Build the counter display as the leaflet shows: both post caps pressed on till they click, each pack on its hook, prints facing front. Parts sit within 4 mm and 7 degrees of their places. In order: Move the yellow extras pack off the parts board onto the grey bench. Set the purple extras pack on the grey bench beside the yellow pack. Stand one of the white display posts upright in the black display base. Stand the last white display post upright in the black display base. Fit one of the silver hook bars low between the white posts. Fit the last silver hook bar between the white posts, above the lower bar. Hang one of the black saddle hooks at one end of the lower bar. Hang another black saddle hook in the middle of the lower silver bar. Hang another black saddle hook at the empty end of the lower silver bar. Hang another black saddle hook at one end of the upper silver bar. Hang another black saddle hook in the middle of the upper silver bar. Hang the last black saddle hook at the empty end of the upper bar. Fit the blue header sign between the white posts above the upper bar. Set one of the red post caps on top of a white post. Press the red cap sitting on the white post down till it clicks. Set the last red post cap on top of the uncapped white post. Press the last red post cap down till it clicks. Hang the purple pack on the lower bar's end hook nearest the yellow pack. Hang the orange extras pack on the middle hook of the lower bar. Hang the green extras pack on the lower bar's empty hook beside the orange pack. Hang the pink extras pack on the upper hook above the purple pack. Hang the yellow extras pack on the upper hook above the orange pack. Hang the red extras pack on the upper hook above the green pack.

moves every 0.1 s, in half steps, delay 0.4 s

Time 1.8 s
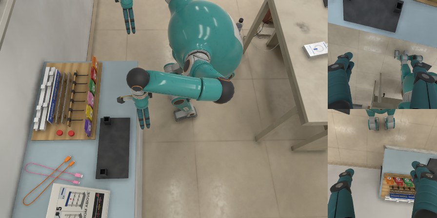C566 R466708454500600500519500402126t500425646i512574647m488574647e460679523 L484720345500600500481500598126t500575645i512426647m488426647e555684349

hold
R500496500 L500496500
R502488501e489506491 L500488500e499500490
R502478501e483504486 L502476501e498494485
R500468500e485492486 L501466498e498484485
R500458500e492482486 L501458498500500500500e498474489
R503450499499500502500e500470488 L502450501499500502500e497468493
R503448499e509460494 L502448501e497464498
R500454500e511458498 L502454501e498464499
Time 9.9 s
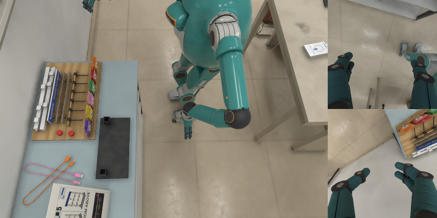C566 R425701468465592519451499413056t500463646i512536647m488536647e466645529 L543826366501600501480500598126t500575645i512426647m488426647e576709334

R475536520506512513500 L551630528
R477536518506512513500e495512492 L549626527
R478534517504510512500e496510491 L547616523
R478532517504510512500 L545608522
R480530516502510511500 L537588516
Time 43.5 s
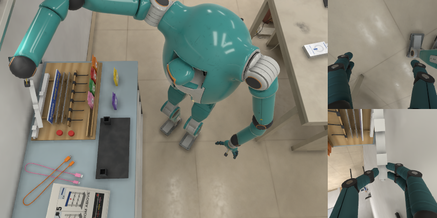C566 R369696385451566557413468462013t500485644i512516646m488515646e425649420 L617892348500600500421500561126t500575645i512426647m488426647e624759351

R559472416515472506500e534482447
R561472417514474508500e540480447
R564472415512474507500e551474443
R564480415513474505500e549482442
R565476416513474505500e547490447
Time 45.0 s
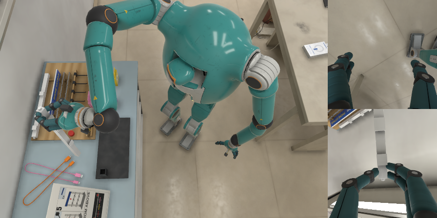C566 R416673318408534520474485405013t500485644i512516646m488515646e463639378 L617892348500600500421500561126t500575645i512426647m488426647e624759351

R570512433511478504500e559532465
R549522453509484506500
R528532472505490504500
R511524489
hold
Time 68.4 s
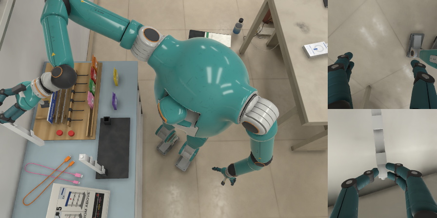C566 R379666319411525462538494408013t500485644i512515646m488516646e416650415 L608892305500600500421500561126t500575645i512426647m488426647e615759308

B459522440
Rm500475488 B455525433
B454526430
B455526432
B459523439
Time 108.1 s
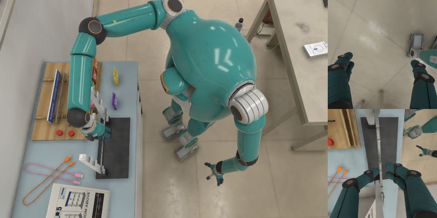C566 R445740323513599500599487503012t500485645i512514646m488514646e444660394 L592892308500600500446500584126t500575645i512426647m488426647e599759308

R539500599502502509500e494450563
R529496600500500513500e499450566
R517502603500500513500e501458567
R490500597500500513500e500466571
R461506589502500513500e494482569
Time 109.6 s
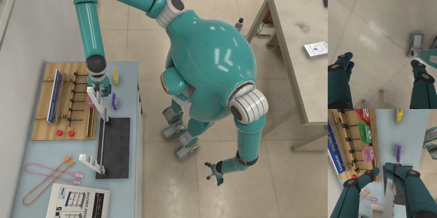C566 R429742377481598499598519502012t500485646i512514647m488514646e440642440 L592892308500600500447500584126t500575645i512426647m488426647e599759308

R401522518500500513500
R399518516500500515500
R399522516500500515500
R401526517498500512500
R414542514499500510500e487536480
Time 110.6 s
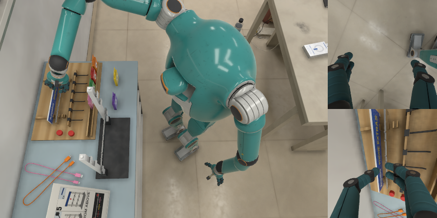C566 R376757387461592499592539502012t500485646i512514647m488514646e432661440 L592892308500600500446500584126t500575645i512426647m488426647e599759308

hold
hold
hold
R507520498
R511538499
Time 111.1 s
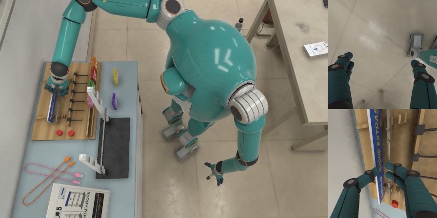C566 R374765387460591499591540502012t500485646i512514647m488514646e431667438 L592892308500600500446500584126t500575645i512426647m488426647e599759308

R508542500500498500500
R502532499
R498526499
R496520499
R496512499
Re500498492
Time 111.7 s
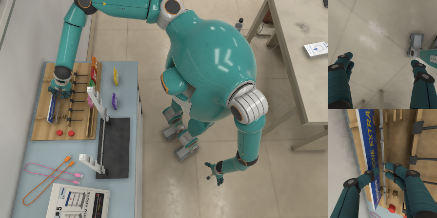C566 R376772387460592498591540503012t500485646i512514647m488514646e430671436 L592892308500600500446500584126t500575645i512426647m488426647e599759308

hold
R500498500
Rt500505499i500495499m500496500
Rt500506499i500494499m500495500
Rt500506500i500494500
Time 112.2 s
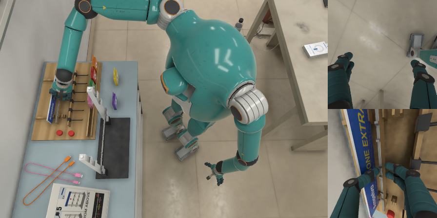C566 R375776387460592498591540503012t500485646i512514647m488514646e430673434 L592892308500600500446500584126t500575645i512426647m488426647e599759308

Rt500499500i500499500m500495500
Rt500501499i500498499m500499499
Rt500505497i500495497m500497498
Rt500510496i500493497m500495497
Rt500512495i500492496m500492497
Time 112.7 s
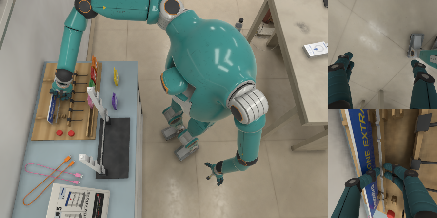C566 R375776387460591498591540503005t500489646i512511647m488511647e430673434 L592892308500600500446500584126t500575645i512426647m488426647e599759308

Rt500510496i500492497
hold
hold
R498492501500500492500
R496484501501500482500
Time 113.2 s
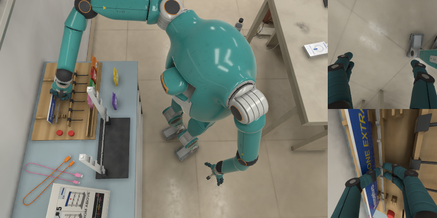C566 R375776387460592498591540503003t500490645i512510646m488510646e430673434 L592892308500600500446500584126t500575645i512426647m488426647e599759308

R496480501501500475500
R496480501500500471500
R496480499501500469500i500491496
R499480498500500471500
R498482499499500475500
R498484499500500479500
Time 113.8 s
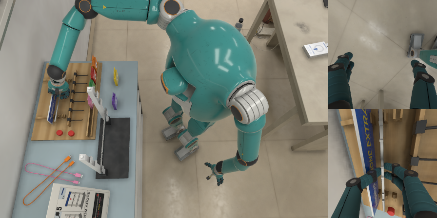C566 R375772387476597499597524503002t500491644i512510647m488510646e430675435 L592892308500600500446500584126t500575645i512426647m488426647e599759308

R500490500500500487500
hold
hold
hold
R500474500501500498500t500515492i500485493m500486493
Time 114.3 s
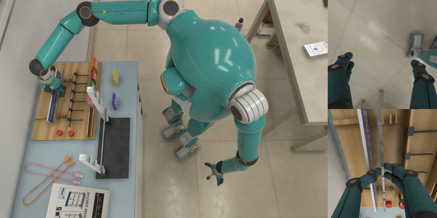C566 R375768387497600499600503503001t500491644i512510647m488510646e430680431 L592892308500600500446500584126t500575645i512426647m488426647e599759308

R505446504t500525484i500477487m500478488
R528428512501500498500t500528482i500474486m500475486e504438537
R553430524501498496500e510426557
R574442532i500474486e518428574
R589456539e524438582
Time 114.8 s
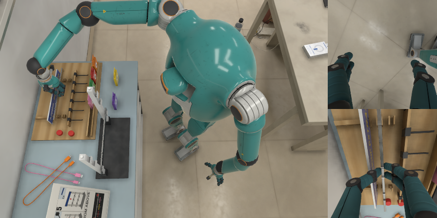C566 R375762387498600499600502503000t500492644i512509646m488509646e430677432 L592892308500600500446500584126t500575645i512426647m488426647e599759308

R594462541m500475486e528448581
R595464539e531458578
R595464539e534466575
R594462536500500500500e536474569
R596462527e536476561
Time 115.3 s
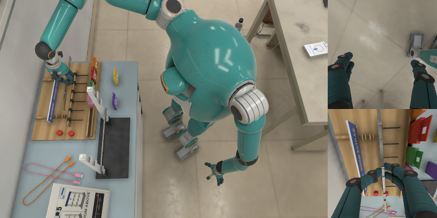C566 R395747396499600500600501504000t500493643i512509646m488509646e435658452 L592892308500600500447500584126t500575645i512426647m488426647e599759308

R600460515
R599458496
R596460479502500501500
R591462462
R586460448e496464459
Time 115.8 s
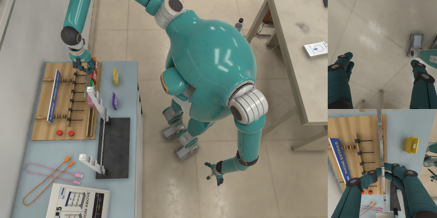C566 R422737404498600499600502504000t500493643i512509646m488509646e445651471 L592892308500600500447500584126t500575645i512426647m488426647e600759308

R580462436
R570464425
R560470418
R553470412500500500500e494462402
R551470407e501462398
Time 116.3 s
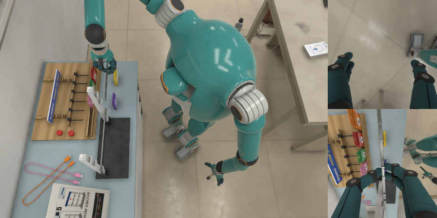C566 R446726393497600500600503504000t500493643i512509646m488509646e446643464 L592892308500600500446500584126t500575645i512426647m488426647e599759308

R547470405e505472399
R535472402498500499500t500526484i500474485e508482402
R519474399e514486404
R499474399
R480480398
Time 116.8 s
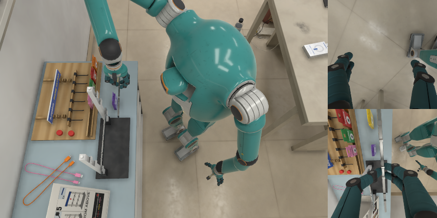C566 R461718369497600501600503504000t500493643i512509646m488509646e444634437 L592892308500600500447500584126t500575645i512426647m488426647e599759308

R465484400
R456484403499500502500e513520422
R453486407e516522424
R450488416e516526432
R448492445e509524457
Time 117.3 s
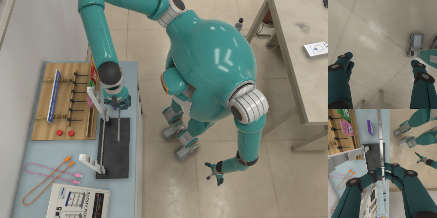C566 R460712342497600501600503504000t500493643i512509646m488509646e447635413 L592892308500600500446500584126t500575645i512426647m488426647e599759308

R450494473e502516480
R467498492
hold
hold
hold
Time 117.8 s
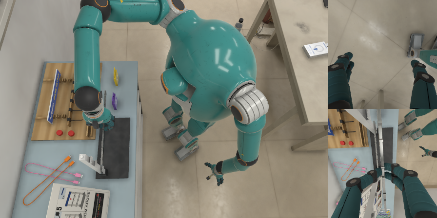C566 R447709323497600501600503504000t500493643i512509646m488509646e450641397 L592892308500600500447500585126t500575645i512426647m488426647e599759308

hold
hold
R490500499
R482502499498502501500
R477506499
R477506499498502499500t500525485i500473484m500474485
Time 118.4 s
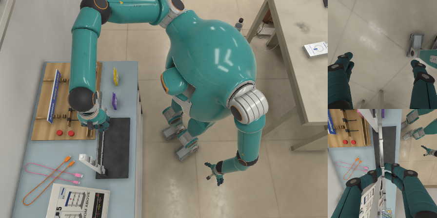C566 R445709323496600500600504504000t500493643i512509646m488509646e450641397 L592892308500600500446500584126t500575645i512426647m488426647e599759308

R485512500498502499500
R496516499
R500520500
R500522500
R500518500501500498500
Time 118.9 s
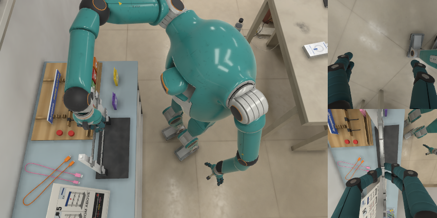C566 R440711323496600499600504502000t500493643i512509646m488509646e448644398 L592892308500600500446500584126t500575645i512426647m488426647e599759308

R502514501
R502516501501500496500
R502518501499500496500
R502514501
R500504500501500498500
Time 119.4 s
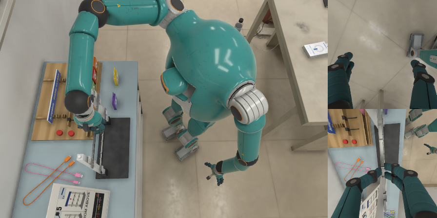C566 R440715323497600499600503502000t500492643i512509646m488509646e447646398 L592892308500600500446500584126t500575645i512426647m488426647e599759308

hold
hold
hold
Rt500518491i500484492m500485493
Rt500502502i500497500m500497500
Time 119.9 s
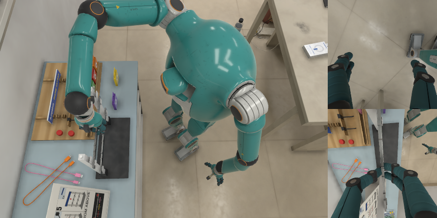C566 R441718323500600499600500502000t500492644i512509646m488509646e447648397 L592892308500600500446500584126t500575645i512426647m488426647e599759308

Rt500469509i500525507m500525507
R500504500t500444505i500548505m500552504
Rt500444501i500552502m500561499
Ri500537497
Rt500479494i500526494m500523494
Rt500489496i500516495m500509497
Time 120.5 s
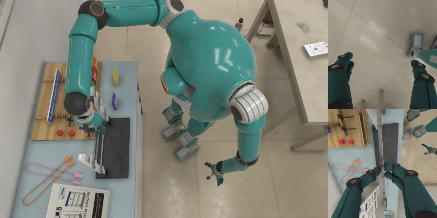C566 R441718323500600499600500502043t500468652i512528652m488529652e446648397 L592892308500600500447500584126t500575645i512426647m488426647e599759308

Rt500492497
R500496500t500501498i500500498m500497499
R502474501t500511499i500489499m500489499e508482500
R508454500t500512500m500489500e513472504
R542458500t500512500i500489500m500489500e515468505
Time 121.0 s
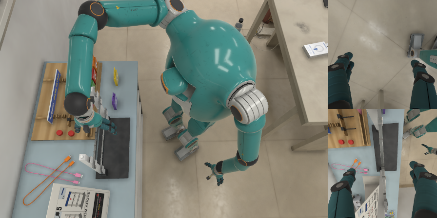C566 R441718323500600499600500502126t500426646i512572647m488573647e447648397 L592892308500600500446500584126t500575645i512426647m488426647e599759308

R577474502t500508500i500488500m500488500e517468505
R595490511500504500500t500506500i500488500m500488500e516468509
R593500525500510500500t500504500i500488500m500488500e514466517
R574520551499518498500t500505500i500488497m500488498e500472534
R551532576499526498500t500507500i500488492m500488494e490474555
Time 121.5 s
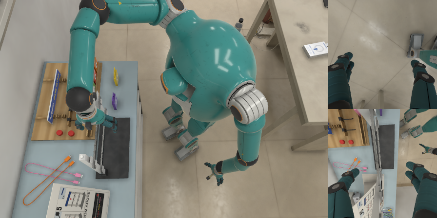C566 R450710323500600499600500502100t500441646i512558647m488558647e450641398 L592892308500600500446500584126t500575645i512426647m488426647e600759308

R531534591498532499500t500508499i500487487m500488488
R516538592499534498500t500509498i500488487m500488486
R497542593499536498500t500509495i500489491m500489490e482492574
R481542592499536498500t500509492i500490496m500489495e484496576
R466540588499534498500t500510488i500491498m500490498e483504578
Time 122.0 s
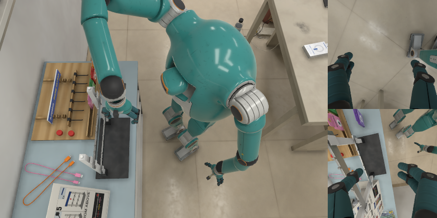C566 R468715339499600497598500482071t500449646i512537640m488539641e450633409 L592892308500600500446500584126t500575645i512426647m488426647e599759308

R456540585498534499500t500512488i500487499m500487499e482512580
R450540585498534499500t500510492i500495500m500492500e486518581
R446540582499534498500t500508496i500495500m500495500e491518581
R438536569498534499500t500506499i500496500m500496500e493522573
R427534556500536500500t500505500e491530560
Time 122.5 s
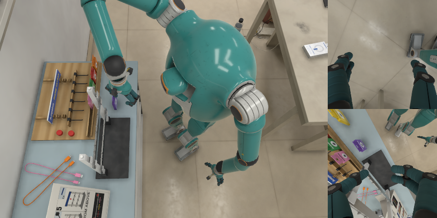C566 R462726364500600495587498451039t500466633i512522630m488522631e445633431 L592892308500600500446500584126t500575645i512426647m488426647e600759308

R414526537500536500500t500508500e492526541
R404526521498534499500i500499500e491524522
R401524504498534499500t500506500
R401518489498534499500t500505500
R409530475498536499500t500501499i500499499m500499499
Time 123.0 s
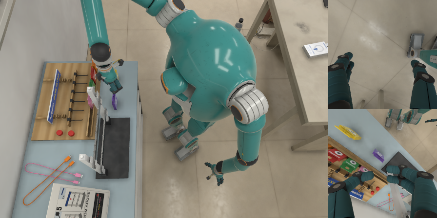C566 R443736381499600493566496425022t500476630i512515630m488515631e443640449 L592892308500600500447500584126t500575645i512426647m488426647e599759308

R417538463498536499500t500503498i500497499m500497499e477530443
R432544448498534499500t500501500i500500501m500501500e479532429
R442552435498534501500i500501501m500501501e480540421
R450558429498534501500e483548418
R457562429498532499500e487556419
